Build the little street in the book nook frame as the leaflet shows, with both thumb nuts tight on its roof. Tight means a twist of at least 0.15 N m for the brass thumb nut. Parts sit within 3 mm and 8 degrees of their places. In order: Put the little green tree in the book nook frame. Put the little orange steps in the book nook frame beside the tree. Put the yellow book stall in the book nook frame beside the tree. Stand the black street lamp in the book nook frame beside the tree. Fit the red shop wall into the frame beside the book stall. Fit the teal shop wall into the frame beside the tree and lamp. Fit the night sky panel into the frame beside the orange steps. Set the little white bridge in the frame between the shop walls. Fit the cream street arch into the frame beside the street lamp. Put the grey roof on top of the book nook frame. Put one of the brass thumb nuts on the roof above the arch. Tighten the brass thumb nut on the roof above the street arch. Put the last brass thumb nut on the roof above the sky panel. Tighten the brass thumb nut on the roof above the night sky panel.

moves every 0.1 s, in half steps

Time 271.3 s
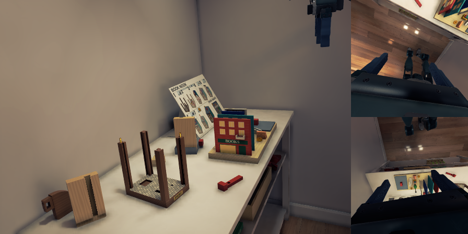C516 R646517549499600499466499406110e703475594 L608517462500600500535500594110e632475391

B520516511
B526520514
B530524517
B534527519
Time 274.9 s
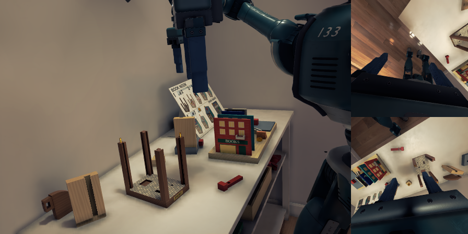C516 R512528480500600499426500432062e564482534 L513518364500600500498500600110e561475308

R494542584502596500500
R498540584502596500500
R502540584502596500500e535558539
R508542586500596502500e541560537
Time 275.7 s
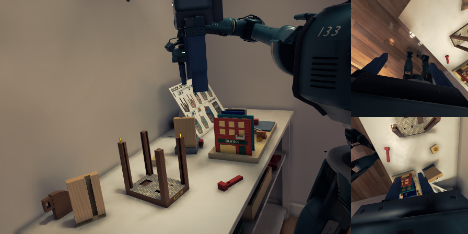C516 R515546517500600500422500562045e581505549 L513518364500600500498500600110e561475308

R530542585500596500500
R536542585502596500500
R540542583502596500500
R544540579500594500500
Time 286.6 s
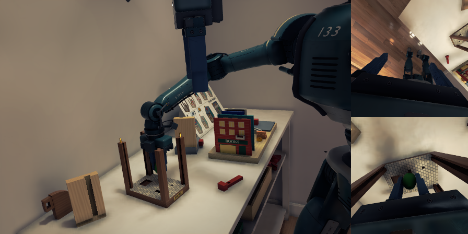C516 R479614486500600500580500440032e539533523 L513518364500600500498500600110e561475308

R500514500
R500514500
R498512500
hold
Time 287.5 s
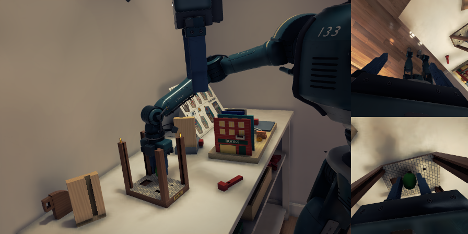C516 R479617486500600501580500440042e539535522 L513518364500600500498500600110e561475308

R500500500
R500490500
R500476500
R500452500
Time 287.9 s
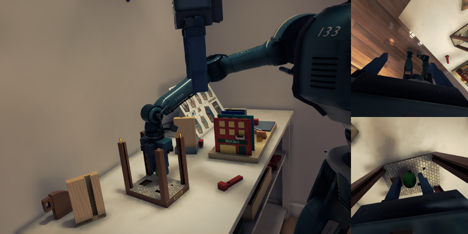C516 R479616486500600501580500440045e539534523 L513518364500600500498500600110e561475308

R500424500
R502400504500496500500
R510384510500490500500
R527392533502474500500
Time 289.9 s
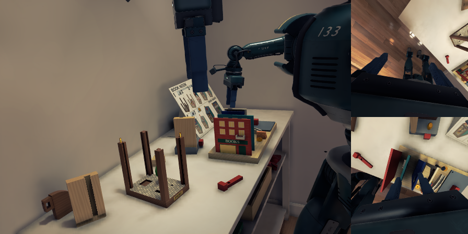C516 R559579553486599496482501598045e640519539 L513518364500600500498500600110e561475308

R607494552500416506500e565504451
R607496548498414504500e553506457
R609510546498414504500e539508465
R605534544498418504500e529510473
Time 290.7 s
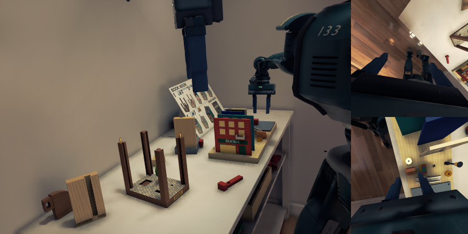C516 R593598568490598482412500547045e652526529 L513518364500600500498500600110e561475308

R500578500e482502518
R500548498
R500526500
R500514500
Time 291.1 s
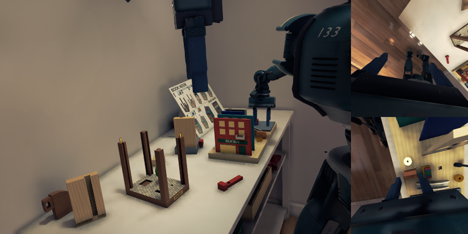C516 R593611568490598482412500547045e649527532 L513518364500600500498500600110e561476308

hold
hold
hold
hold
hold
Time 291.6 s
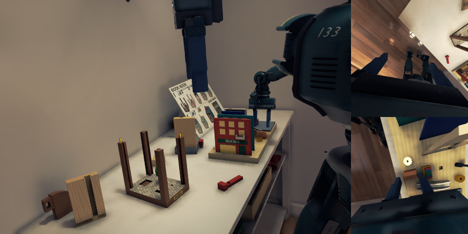C516 R593612568490598482412500547045e649527532 L513518364500600500498500600110e561476308

R498514502500500500506
R498528504
R498540504
R500544502
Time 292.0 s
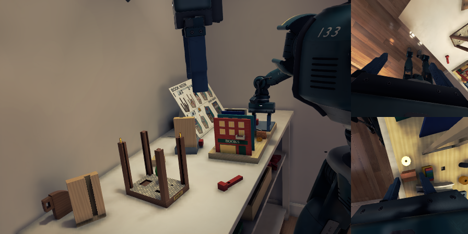C516 R592617568490598482412500547051e647529533 L513518364500600500498500600110e561476308

R500538500e492520502
R500526500e496520498
R500514500e498512498
R502508500e498506500
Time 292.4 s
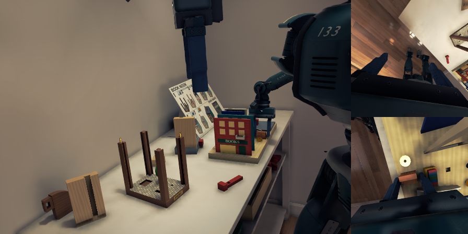C516 R593623568490598482412500547051e646533533 L513518364500600500498500600110e561475308

R500504500e498500502
hold
hold
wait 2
R500500500500500500460
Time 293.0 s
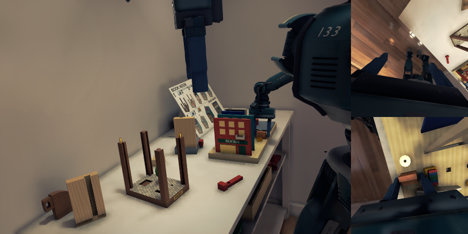C516 R592623568490598482412500547051e646533533 L513518364500600500498500600110e561475308

R500500500500500500460
R500500500500500500460
R500500500500500500460
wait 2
R500490500
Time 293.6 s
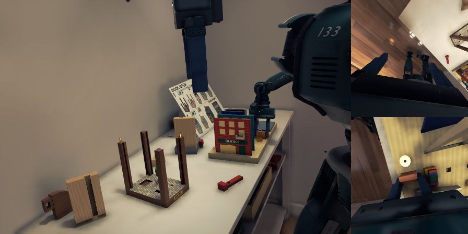C516 R593623568490598482412500547039e646533533 L513518364500600500498500600110e561475308

R500470500
R500444500
R500420500e522464489
R500400500e522464487
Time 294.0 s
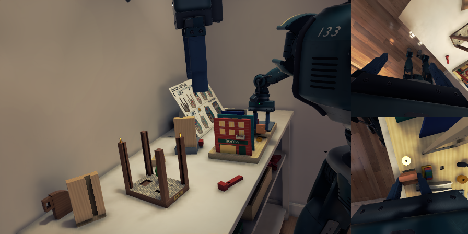C516 R592612568490598482412500547039e648528532 L513518364500600500498500600110e561476308

R500384500e522460485
R496376498498502500500e520452486
R490374494498504500500e516454490
R468388479500512500500e506466494 Le500498500
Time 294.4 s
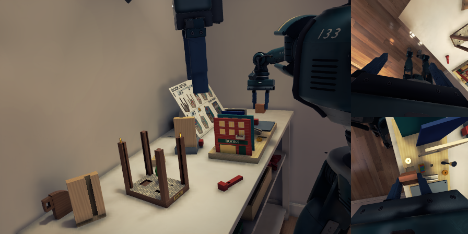C516 R592587568490598482412500548039e652519529 L513518364500600500498500600110e561476308

R437414461500524500500e496474504
R409450442498534500500e482484518
R395476436498540500500e467490529
R392492432500542500500e459494535
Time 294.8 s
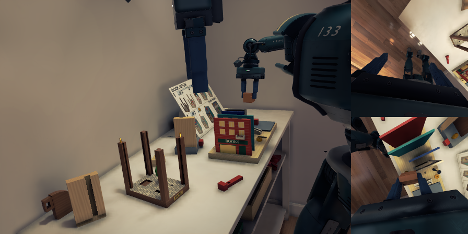C516 R574574557487598485425500566039e649514532 L513518364500600500498500600110e561475308

R392496432500542502500e445496541
R392494432500542502500e435498545
R392496432500542500500e423502548
R392496432500542500500e411502548
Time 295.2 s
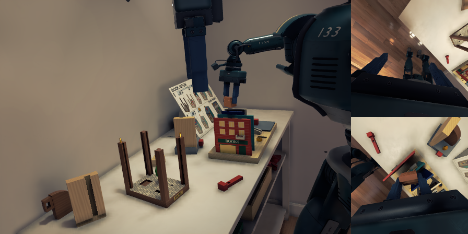C516 R551573543483598490448499586039e635514542 L513518364500600500498500600110e561476308

R391496434500544502500e399504544
R393494434500544502500e389512539
R393494434500542500500
R391496434500542500500
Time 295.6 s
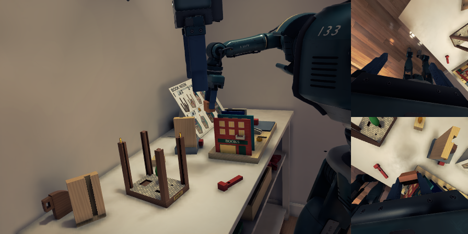C516 R528572529480598496477499597039e611515551 L513517364500600500498500600110e561475308

R391498434500544500500
R392496432500544502500
R394494432500542502500
R393496434500542502500
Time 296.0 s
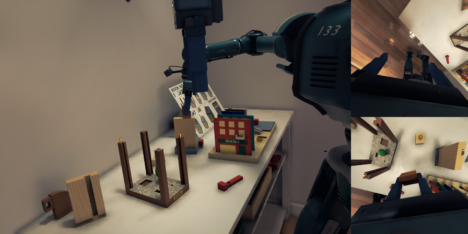C516 R505572514480598502508499600039e581518550 L513518364500600500498500600110e561475308

R393496434500542502500
R394496432500542500500
R394494432502542500500
R397494436502540502500
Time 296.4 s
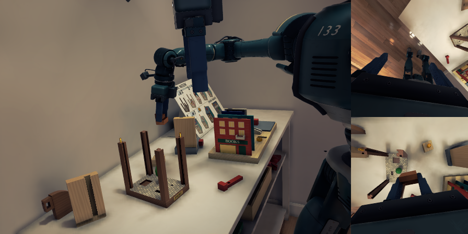C516 R482571500482598508538499593039e554521538 L513518364500600500498500600110e561475308

R407494442500536502500
R427496454500528502500
R451498469500520502500
R470498481500512502500
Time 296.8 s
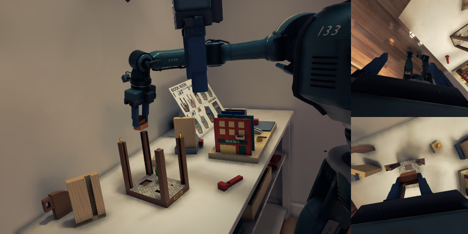C516 R466570490484598512557499582039e538521524 L512518364500600500498500600110e561475308

R482498492500506502500
R492498496
hold
R500500500500500500500
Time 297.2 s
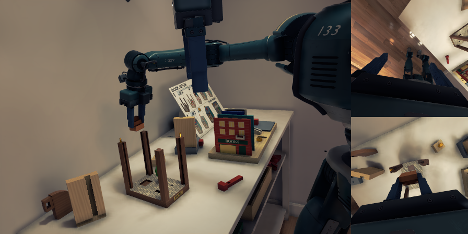C516 R464570489484598513559500581039e536521522 L513518364500600500498500600110e561475308

hold
hold
hold
R500520500e502500502
R500544502498500500500
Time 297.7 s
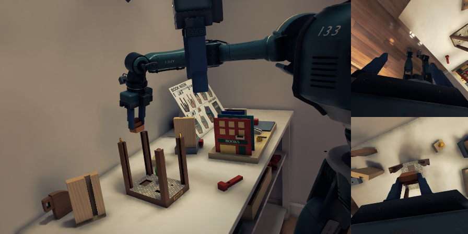C516 R464572489484598513559500581039e536521522 L513518364500600500498500600110e561475308

R500570504
R500588502
R500602500
R500604500
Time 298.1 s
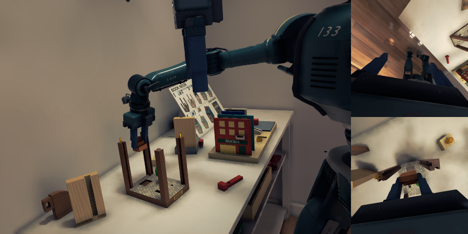C516 R464589489484598512559500580039e537528521 L513518364500600500498500600110e561475308

R502606500
R502604500
R500594498
R500578500
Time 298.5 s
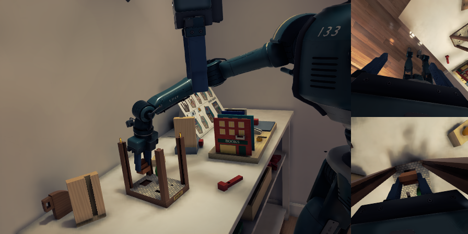C516 R464613489484598512560500580039e536538518 L513518364500600500498500600110e561475308

R500558500
R500538500
R500520498
R500510500
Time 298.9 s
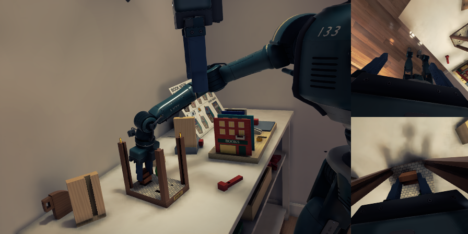C516 R464621489484598512560500580039e536542515 L513518364500600500498500600110e561475308

R500504500
hold
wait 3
R500500500
R502500500498502502500
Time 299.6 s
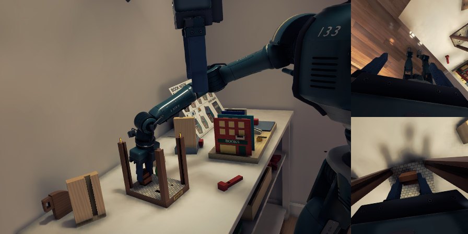C516 R464621489484598512560500580039e536542515 L513518364500600500498500600110e561475308

R502502500
R500504500500500500500
R500508500
R500512498
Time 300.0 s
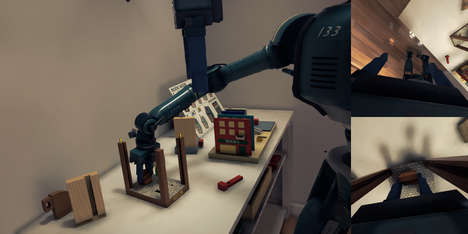C516 R464622489483598512560501580039e536543515 L513518364500600500498500600110e561475308

R500514500
R500514500
R500510500
hold
hold
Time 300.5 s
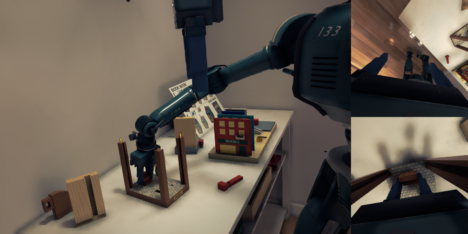C516 R464624489483598512560500580039e536544514 L513518364500600500498500600110e561475308

R500502500500500500512
hold
hold
hold
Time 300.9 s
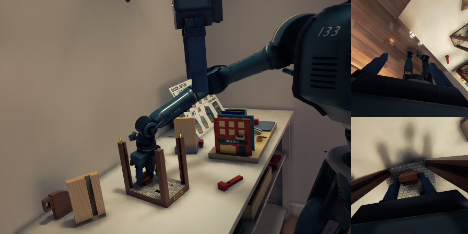C516 R464625489484598512560500580051e536544514 L513518364500600500498500600110e561475308

R500492498
R500476500
R500448500
R500422500
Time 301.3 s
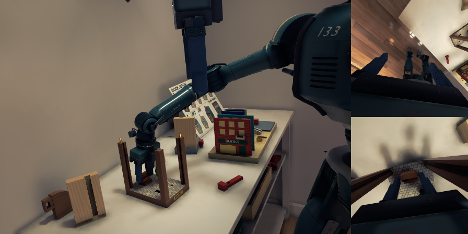C516 R464621489483598512560500580051e536542516 L512518364500600500498500600110e561475308

R508400508498504500500
R526388521496508500500e519444550
R553400539494518498500
R581430560492528496500
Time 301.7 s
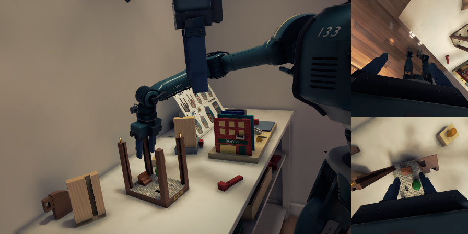C516 R470597493484598511565503576051e542531526 L513518364500600500498500600110e561475308

R600456574490534496500
R608468580490536496500
R610472581488538496500
R608474580488538496500
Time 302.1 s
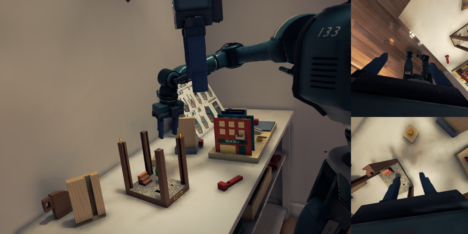C516 R491589509488599507582506557051e562526543 L513518364500600500498500600110e561475308

R608474580488538496500
R608474580490538496500
R608472580490538496500
R608472580488538496500
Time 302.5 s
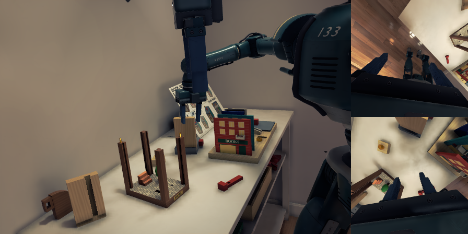C516 R511584524490599503593508535051e589519551 L513518364500600500498500600110e561475308

R608472578488538496500
R606472578490536496500e620470491
R606472578490536496500e616478481
R604472578488536496500e613480473
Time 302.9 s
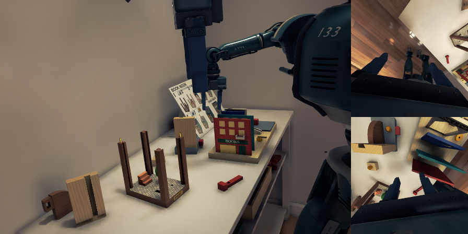C516 R537577542493600497600507505051e615512550 L513518364500600500498500600110e561476308

R604472580488536496500e601480466
R604472580490538496500e587486464
R604472578490538496500e579488462
R604472578490536496500e565488463
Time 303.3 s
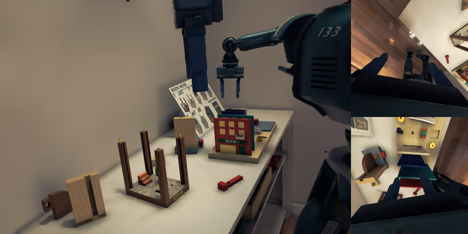C516 R560570559493599490597505477051e635509542 L513518364500600500498500600110e561475308

R600490576490534496500e551496469
R594520572492532498500e537504477
R571564556494526498500e516512490
R537604529496514498500e498522504
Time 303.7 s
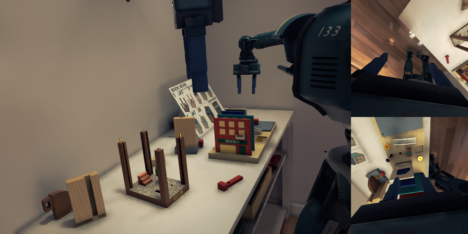C516 R579575573491599485589501455051e643509537 L513518364500600500498500600110e561475308

R512622508e488530512
R502620502e478530517
R500598500e480528516
R500566500
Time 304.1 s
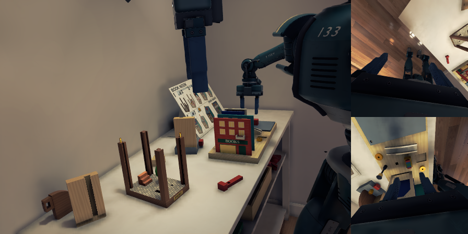C516 R581599574492598484589500453051e639516540 L513518364500600500498500600110e561475308

R498538500
R500520498
R500508500
R500502500
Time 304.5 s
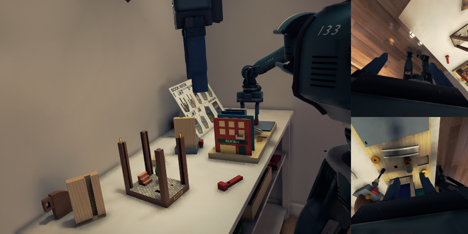C516 R581605574492598485589500453051e638517541 L513518364500600500498500600110e561475308

hold
hold
R500500500
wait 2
R500516500502500500488
R500532502
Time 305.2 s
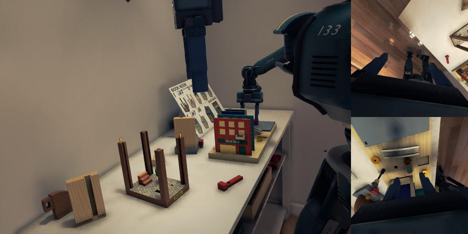C516 R581605574492599485589500453051e637517541 L513518364500600500498500600110e561475308

R500538502
R502538502
R502546500502502498500e488520506
R500550500
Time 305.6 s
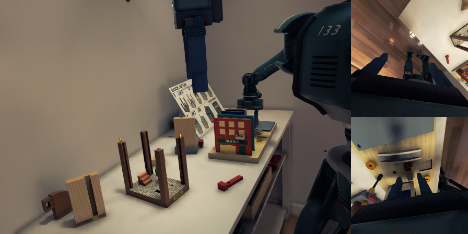C516 R581615575492599486588500453039e634520543 L513518364500600500498500600110e561475308

R500544500500500500500
R500532500
R502520500
R500512500
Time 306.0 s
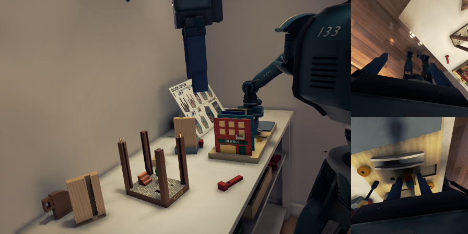C516 R581622575492599486588500453039e632523544 L513518364500600500498500600110e561475308

hold
hold
hold
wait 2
R500500500500500500461
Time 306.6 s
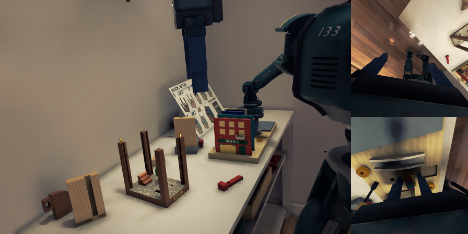C516 R581623575492599486588500453039e631523544 L513518364500600500498500600110e561475308

hold
hold
hold
hold
